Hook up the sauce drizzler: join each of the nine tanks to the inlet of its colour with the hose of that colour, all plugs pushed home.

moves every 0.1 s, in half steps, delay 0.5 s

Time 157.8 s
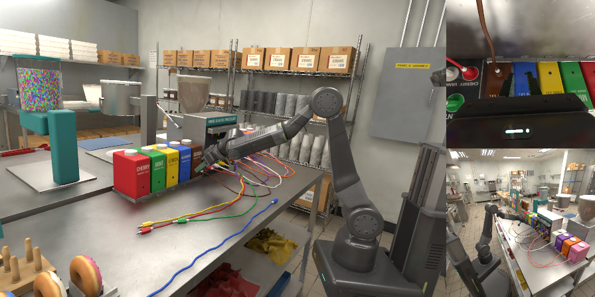C514 R477598524436571531457500410027e586510471

R462502387499460498500
R462502387500458500500
R462502387498458501500
R462500387498458501500
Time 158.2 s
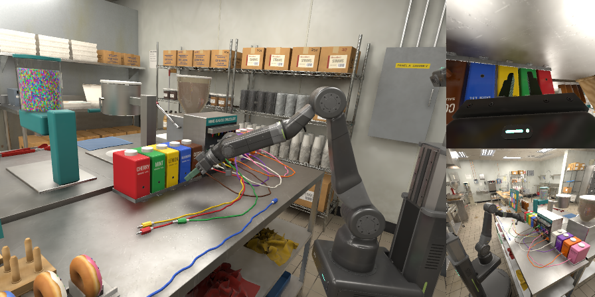C514 R468599498430571510486500401027e585511466

R462502387500458500500
R464502391500460500500
R470502408500466500500
R476500429498472501500
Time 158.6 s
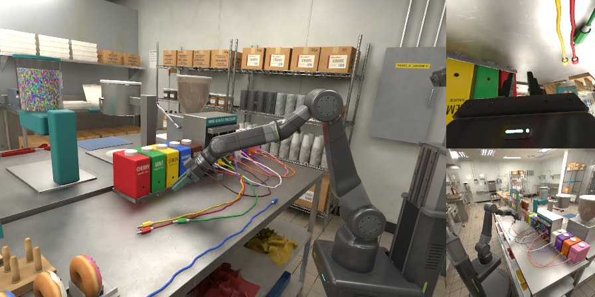C514 R459600473431571488517501401027e579513461

R488498461498484501500
R497498490
hold
hold
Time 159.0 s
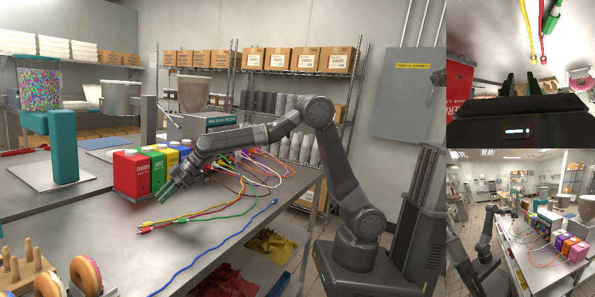C514 R450601448438571467547500412027e571518457

hold
hold
hold
R501498502
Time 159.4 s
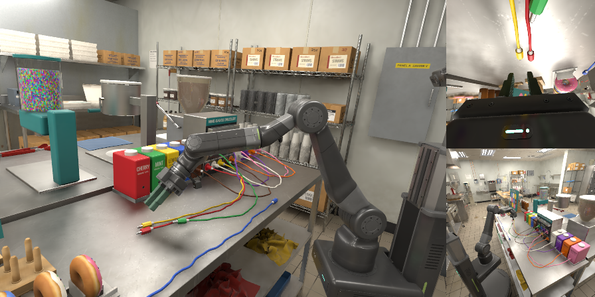C514 R447601438442571459558500418027e567521455

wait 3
R499520498493500495500
R497542495486498489500
R493554495486498489500
R495550494488500493500
R500540496493500495500
R502528499
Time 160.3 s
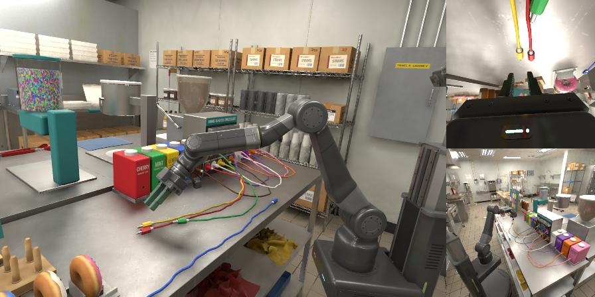C514 R447601438442571459558500418027e566521455

R500514500
R500508500500500500500
R500508500500500500472
hold
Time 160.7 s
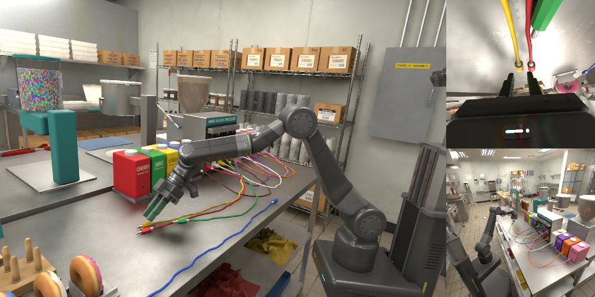C514 R445613437448570451558487419027e558528456

hold
hold
hold
hold
